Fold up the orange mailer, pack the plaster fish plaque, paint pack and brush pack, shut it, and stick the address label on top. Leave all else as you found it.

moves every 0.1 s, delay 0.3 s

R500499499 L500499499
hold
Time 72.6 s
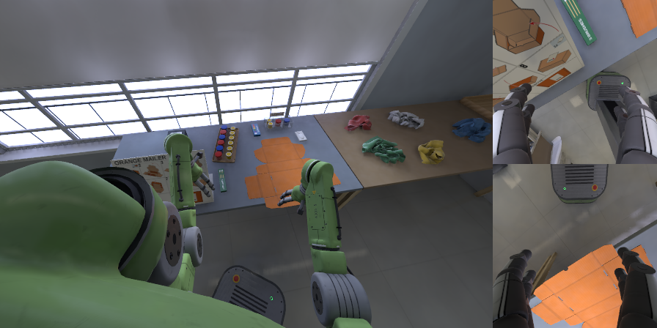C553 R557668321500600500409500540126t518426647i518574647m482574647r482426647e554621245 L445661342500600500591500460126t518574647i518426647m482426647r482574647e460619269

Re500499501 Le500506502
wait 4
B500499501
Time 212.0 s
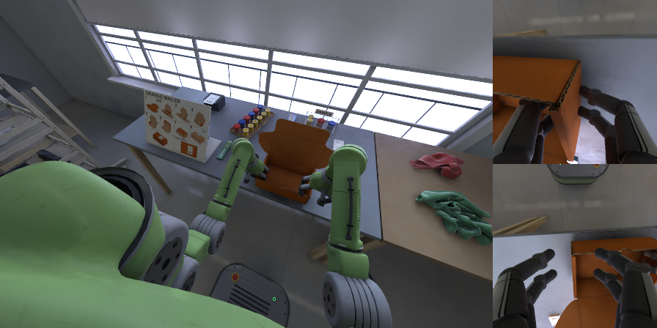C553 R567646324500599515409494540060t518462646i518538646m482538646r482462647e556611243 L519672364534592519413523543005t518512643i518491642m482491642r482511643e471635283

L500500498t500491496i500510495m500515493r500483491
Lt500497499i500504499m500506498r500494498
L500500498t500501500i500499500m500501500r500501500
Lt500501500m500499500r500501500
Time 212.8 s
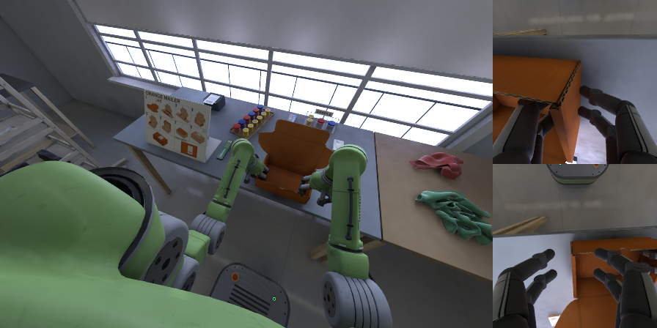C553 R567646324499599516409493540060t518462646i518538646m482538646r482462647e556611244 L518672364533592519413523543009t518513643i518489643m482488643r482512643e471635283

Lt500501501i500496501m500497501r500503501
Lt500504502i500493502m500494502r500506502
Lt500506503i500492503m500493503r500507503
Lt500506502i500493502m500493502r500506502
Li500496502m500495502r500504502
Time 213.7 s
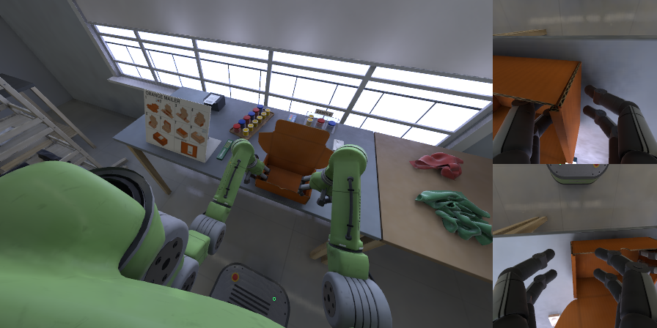C553 R567646324499599515409493540060t518462646i518538646m482538646r482462647e556611243 L518673364533592519413523543028t518522646i518478646m482478646r482522646e471635283

R500488499e501501505 L500489499e500493501
R500487499e501499505 L500487500e500491501
R500491499e500496502 L500491500e500493501
R500495499e500495500 L500494499e500495500
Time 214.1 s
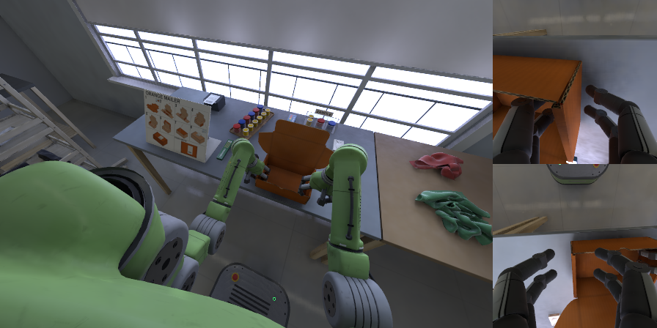C553 R567645324499599515409493540060t518462646i518538646m482538646r482462647e556611243 L518671364533592519413523543031t518524647i518477646m482477647r482523647e471635283

R499495499e500495501 L500494499e500495500
R499494499e500495501 L500494499e500495500
R500494499e500495500 L500494499e500495500
R500494499e500495500 L500494499e500495500
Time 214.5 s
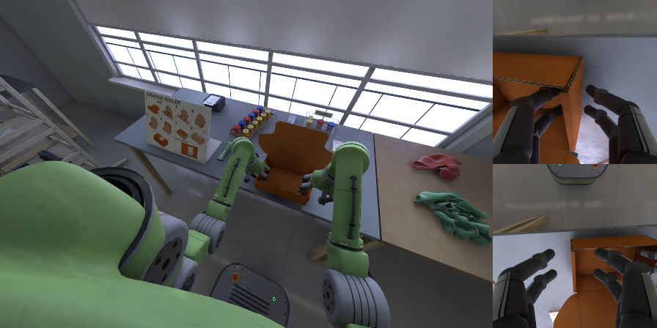C553 R567643324499599516409493540060t518462646i518538646m482538646r482462647e556612245 L519670364533592519413523543031t518524647i518477646m482477647r482523647e471634283

R500494499e500494500 L500493500e500495500
R500495499e500495500 L500495500e500495500
R500495499e500495501 L500494499e499495500
R500494499e500495501 L500494499e499495500
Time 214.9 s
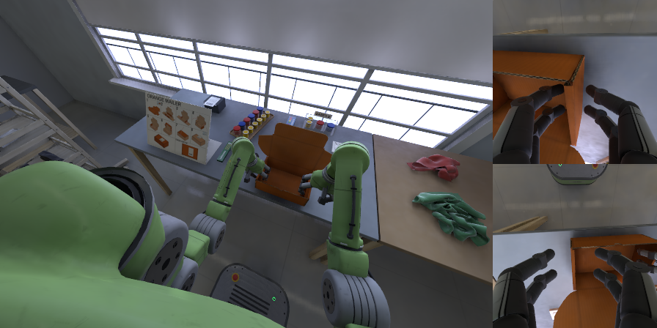C553 R567643324499599516409493540060t518462646i518538646m482538646r482462647e556612245 L519670364533592519413523543031t518524647i518477646m482477647r482523647e471634283

R500494499e500495500 L500494499e499495500
R500494499e500495500 L499494499e500495500
R500494499e500495501 L499493499e500495500
R499494499e500495501 L500494499e500495500
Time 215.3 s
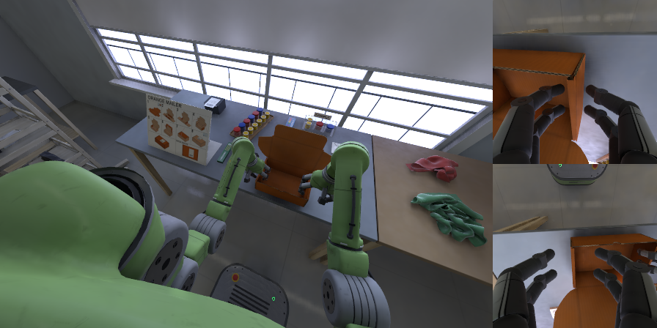C553 R567643324499599515409493540060t518462646i518538646m482538646r482462647e556612245 L519670364533592519413523543031t518524647i518477646m482477647r482523647e471634283

R499494499e500495500 L500494499e500495500
R500495499e500496500 L500495499e500495500
R500494499e500495500 L500494500e500495500
R500495499e500495500 L500495499e500495500
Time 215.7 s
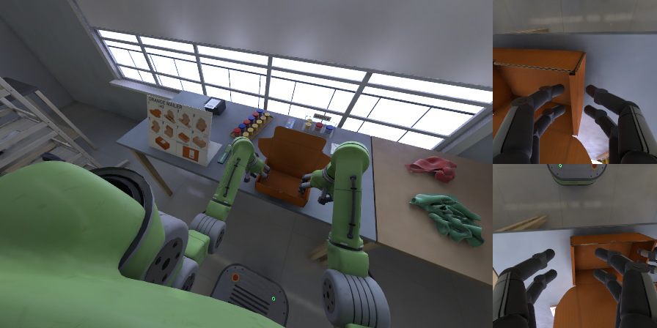C553 R567643324499599515409493540060t518462646i518538646m482538646r482462647e556612245 L518670364533592519413523543031t518524647i518477646m482477647r482523647e471634283

R500494499e500495500 L500494499e500495500
R500495498e500496500 L500494499e500495500
R500493499e500495501 L500493499e500495500
R500495499e500495501 L500495499e500495500
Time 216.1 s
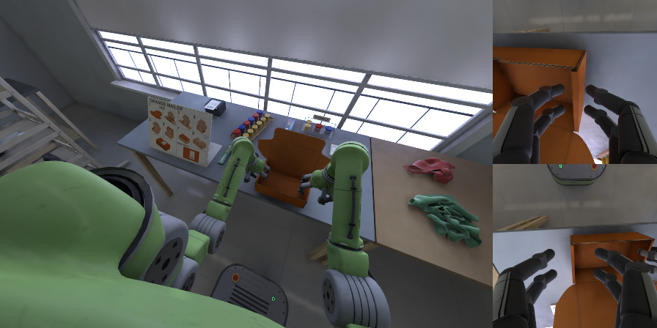C553 R567643324499599515409493540060t518462646i518538646m482538646r482462647e556612245 L518670364533592519413523543031t518524647i518477646m482477647r482523647e471634283

R500494499e500495501 L500494499e500495500
R500495499e500496500 L500495499e500495500
R500494499e500495501 L500494499e500495500
R500495499e500495500 L499495499e500495500
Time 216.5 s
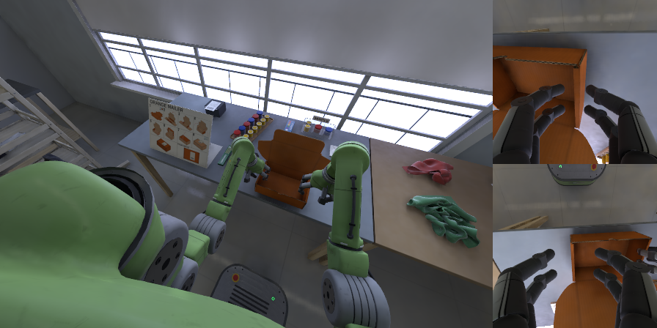C553 R567643324499599515409493540060t518462646i518538646m482538646r482462647e556612245 L519670364533592519413523543031t518524647i518477646m482477647r482523647e471634283

R499494499e500495500 L499494499e500495500
R499495499e500495500 L500494499e500495500
R500494499e500495501 L500494499e500495500
R500494499e500495501 L500494500e500495501
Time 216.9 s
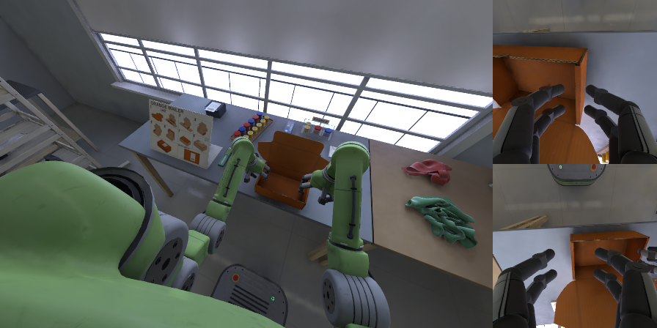C553 R567643324499599516409493540060t518462646i518538646m482538646r482462647e556612245 L518670364533592519413523543031t518524647i518477646m482477647r482523647e471634283

R500494499e500495500 L500494500e500495500
R500494499e500495500 L500494499e500495500
R500494498e500495500 L500494499e500495500
R500495499e500496500 L500495499e500495500
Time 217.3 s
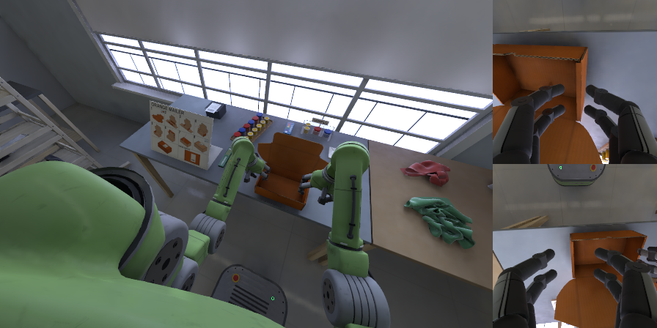C553 R567643325499599516409493540060t518462646i518538646m482538646r482462647e556612245 L518670364533592519413523543031t518524647i518477646m482477647r482523647e471634283

R500495499e500496501 L500495499e500495500
R500494499e500495501 L500494499e500495500
R500494499e500495500 L500494499e500495500
R500495499e500495500 L500494499e500495500
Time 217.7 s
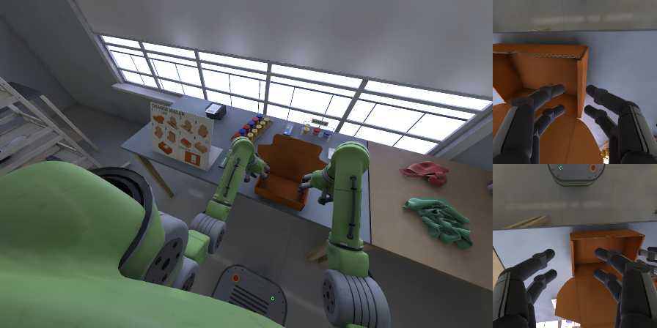C553 R567643324499599516409493540060t518462646i518538646m482538646r482462647e556612245 L519670364533592519413523543031t518524647i518477646m482477647r482523647e471634283

R499495499e500495500 L499495499e499495500
R499494499e500495500 L499494499e500495500
R500494499e500495501 L500494499e500495500
R500494499e500495501 L500494499e500495500
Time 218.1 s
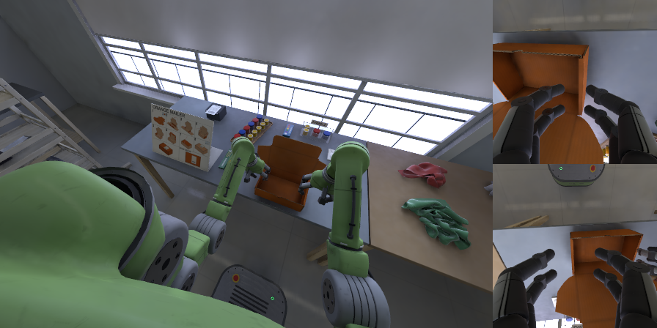C553 R567643324499599516409493540060t518462646i518538646m482538646r482462647e556612245 L519670364533592519413523543031t518524647i518477646m482477647r482523647e471634283

R500494499e500495500 L500494499e500495500
R500495498e500495500 L500494499e500495500
R500495498e500496500 L500494499e500495500
R500495499e500496501 L500495499e500495500
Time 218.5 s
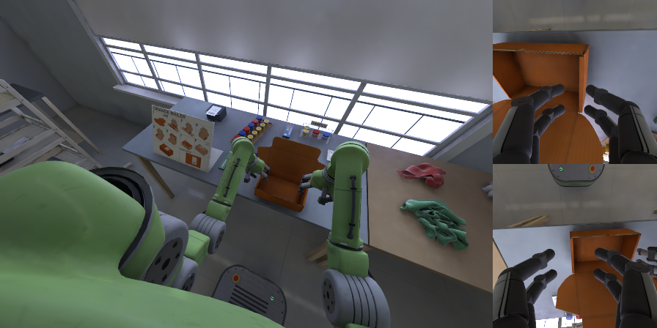C553 R567643325499599516409493540060t518462646i518538646m482538646r482462647e556612245 L518670364533592519413523543031t518524647i518477646m482477647r482523647e471634283

Re500497501 Le499496500
Re500498500 Le499497500
Re500499500 Le499498500
hold
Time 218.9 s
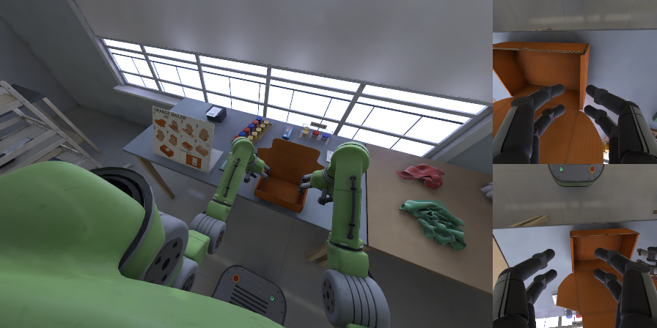C553 R567643324499599516409493540060t518462646i518538646m482538646r482462647e556612245 L519670364533592519413523543031t518524647i518477646m482477647r482523647e471634283

Re500500500 Le500499500
hold
hold
R519505496498497500500t500494500i500505500m500506500r500494500 L482497510t500505500i500494500m500494500r500506500e496492504
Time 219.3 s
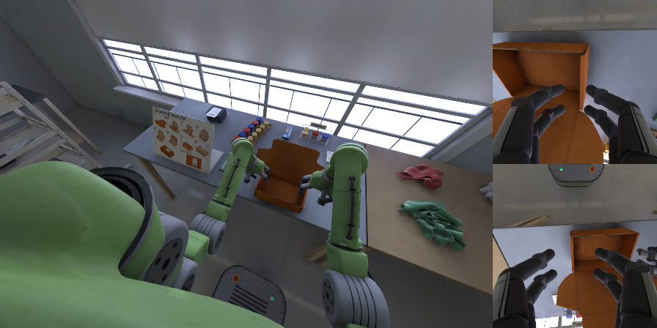C553 R567644324499599515409493540060t518462646i518538646m482538646r482462647e556612244 L519671364533592519413523543031t518524647i518477646m482477647r482523647e471634283

R539511493497493500500t500488500i500511500m500511500r500489500 L465494522t500511500i500489500m500488500r500512500e493489512
R549515492496491499500t500488500i500512500m500512500r500488500e509501503 L459494531t500515500i500484500m500484500r500516500e492491521
R550517492496491499500 L462496534t500517500i500483500m500483500r500517500
R549514492496491499500 L469495539t500513500i500486500m500487500r500513500
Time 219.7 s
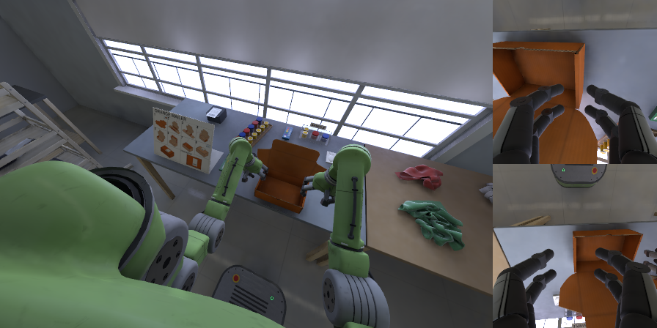C553 R572647324499599514407494537066t518459646i518541647m482541646r482459647e557614245 L514672367533592519413523543037t518527647i518473646m482474647r482526647e471634283

R549514492496491499500 L474495543i500492500
R549515491496491498500 L478495545
R549515491496492498500 L480495546
R548514491496492498500 L480495547
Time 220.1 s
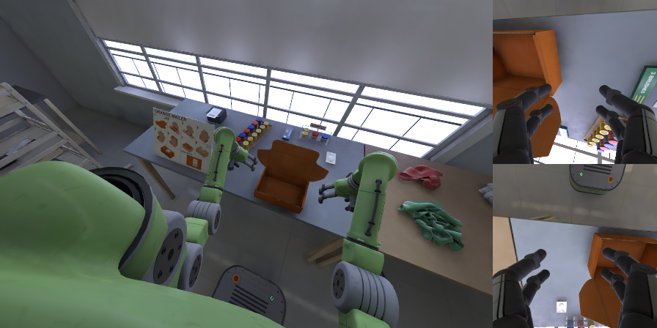C553 R592654321498600508403496525085t518449646i518551646m482551646r482450647e564614247 L499671382534592518413524543075t518546647i518455647m482455647r482545647e468630294

R545513492496492498500 L481496544
R529508494 L488497528
R511503497500498499500
hold
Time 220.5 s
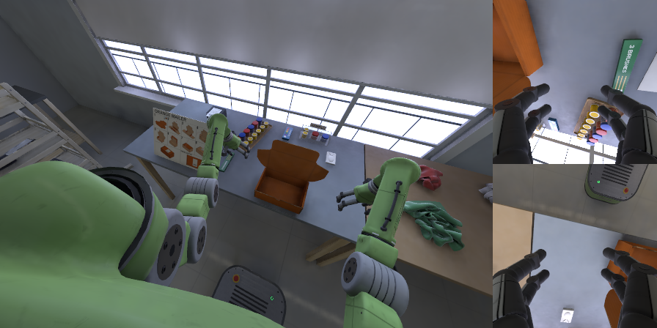C553 R613661317498600501401498513086t518449646i518551646m482551646r482449647e572615252 L490669402534592518413524543078t518547647i518453647m482454647r482546647e465622311

L500497497
hold
hold
L502500500
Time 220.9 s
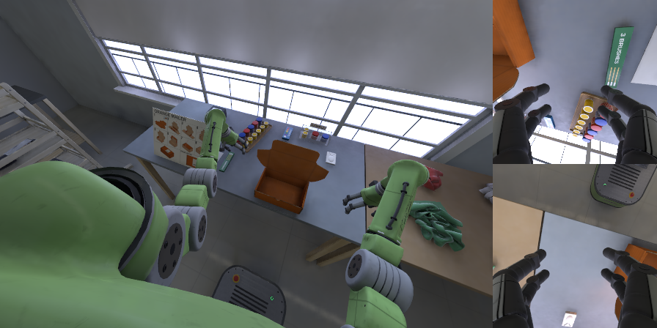C553 R618662316499600500400499510086t518449646i518551646m482551646r482449647e576616253 L488669406533592519413523543078t518547647i518453647m482454647r482546647e464617317

L502500500
hold
hold
hold
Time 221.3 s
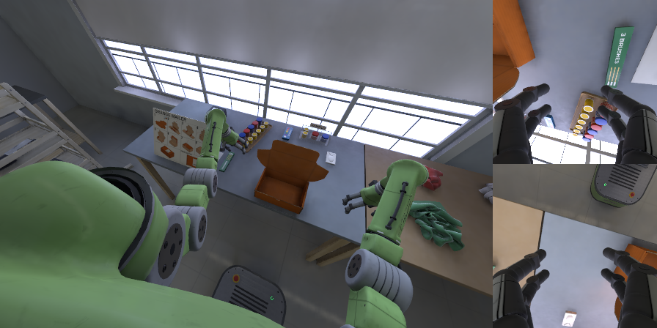C553 R618662316499600500400499510086t518449646i518551646m482551646r482449647e576616253 L488669406533592519413523543078t518547647i518453647m482454647r482546647e464617317

B501500500
R500499499 B505502498
B512503496
B519505493
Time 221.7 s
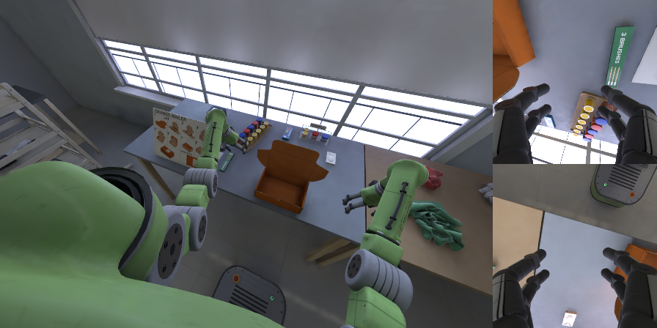C553 R618662316499600500400499510086t518449646i518551646m482551646r482449647e576616253 L488669407533592519413523543078t518547647i518453647m482454647r482546647e464617318

B524507492
B530509489
B535510488
B541511486
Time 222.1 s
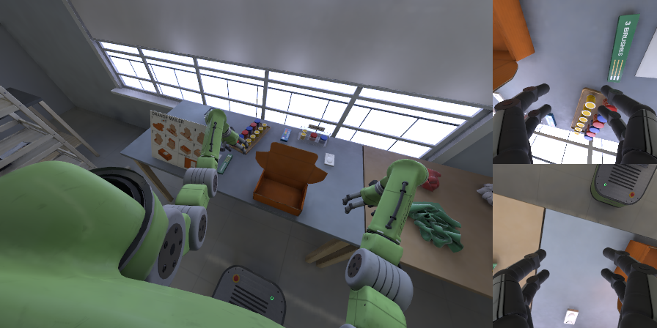C553 R618662317499600501400499510086t518449646i518551646m482551646r482449647e576616254 L489669407533592519413523543078t518547647i518453647m482454647r482546647e464617318

B544512485
B548512483
B550513482
B553514481
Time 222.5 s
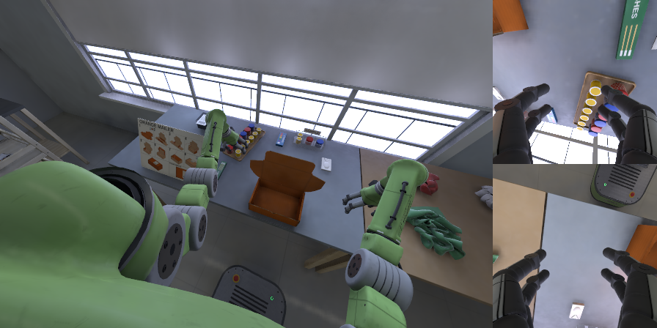C553 R618662317499600500400499510086t518449646i518551646m482551646r482449647e576616252 L489669407533592519413523543078t518547647i518453647m482454647r482546647e464617316

B555515481
B556515481
B556515480
B555515480
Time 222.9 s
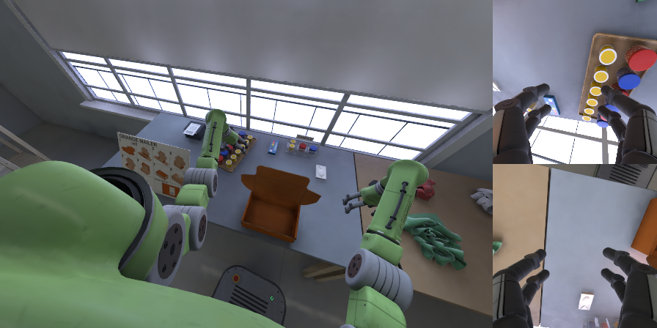C553 R618662317499600500400499510086t518449646i518551646m482551646r482449647e575616251 L488669407533592519413523543078t518547647i518453647m482454647r482546647e463617315

B554515481
B552514482
B549513483
B546512484
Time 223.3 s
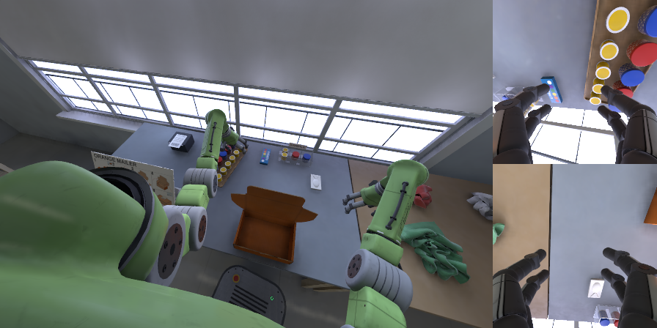C553 R618662316499600500400499510086t518449646i518551646m482551646r482449647e575616251 L488669406533592519413523543078t518547647i518453647m482454647r482546647e463617314

B542511485
B537510487
B531509489
B526508491
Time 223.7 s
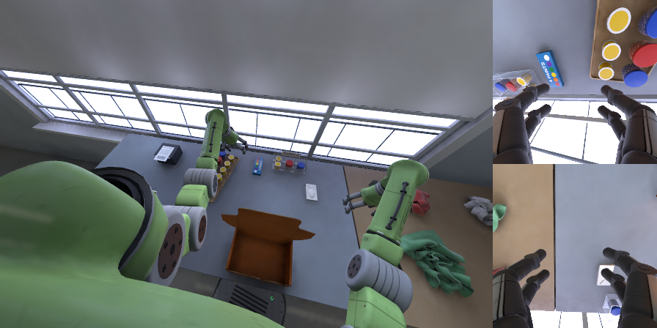C553 R618662316499600500400499510086t518449646i518551646m482551646r482449647e575616251 L488669406533592519413523543078t518547647i518453647m482454647r482546647e463617314

B520506493
B515504495
B508502497
hold
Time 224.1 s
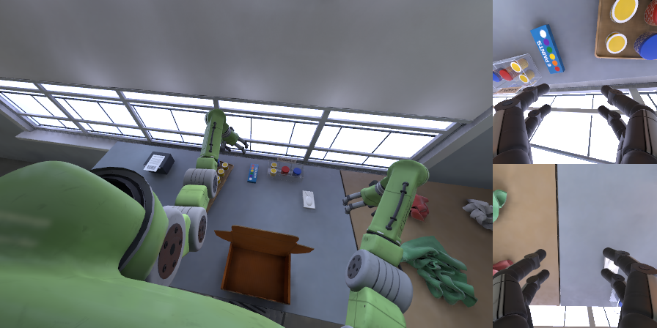C553 R618662316499600500400499510086t518449646i518551646m482551646r482449647e575616251 L488669406533592519413523543078t518547647i518453647m482454647r482546647e464617315

hold
hold
hold
hold
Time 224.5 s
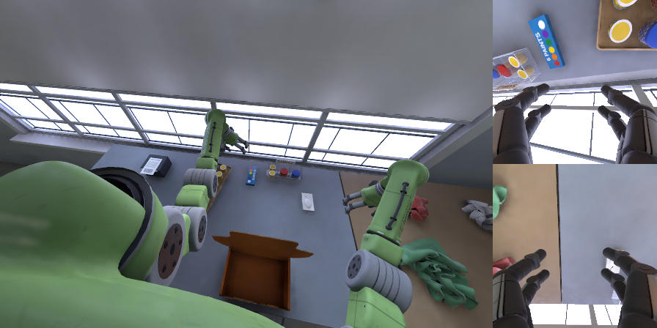C553 R618662316499600500400499510086t518449646i518551646m482551646r482449647e575616252 L488669406533592519413523543078t518547647i518453647m482454647r482546647e464617316

hold
hold
hold
hold
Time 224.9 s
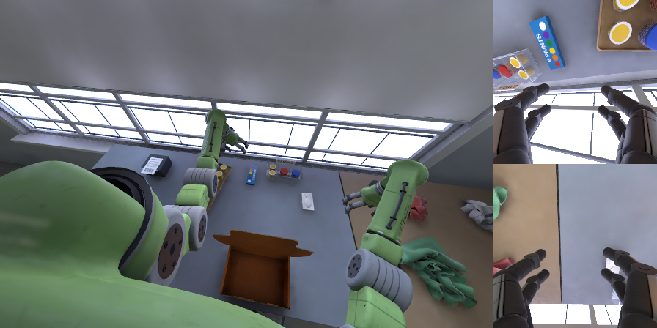C553 R618662317499600500400499510086t518449646i518551646m482551646r482449647e576616254 L488669407533592519413523543078t518547647i518453647m482454647r482546647e464617318

R483509513 L515491485
R466520529 L530487473499499501500
R458526537 L535495468496496505500
R459525538 L532508471493493509500
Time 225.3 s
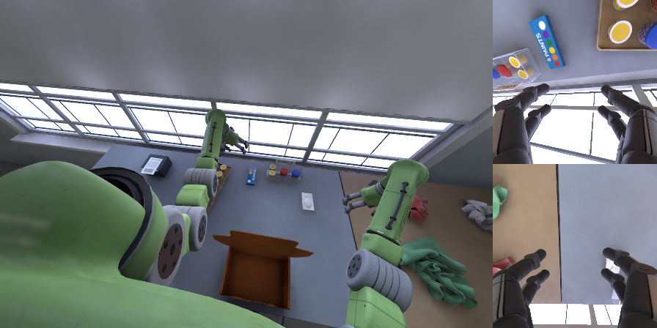C553 R617662317499600500401499510086t518449646i518551646m482551646r482449647e576616253 L489669406533592519412523543078t518547647i518453647m482454647r482546647e464617317

R458525538500501500500 L529523474490489514500
R458525537 L525534478487486517500
R462527533 L520539482488487516500
R468530527 L515540485490489513500
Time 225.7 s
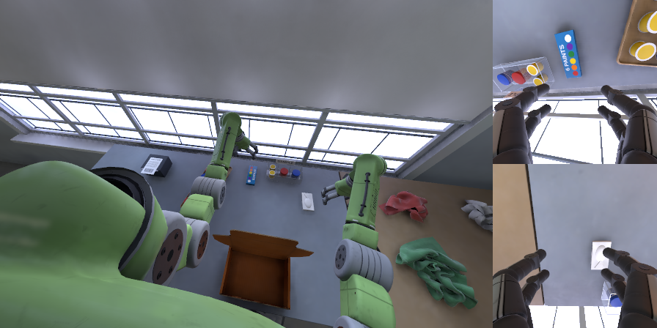C553 R600673332499600500401499510086t518449646i518551646m482551646r482449647e571618261 L502669394524596515408517535078t518547647i518453647m482454647r482546647e471620310

R480535517 L508539490494494508500
R490536507502500499500 L503535494
R497524501 L500522497
L500507498
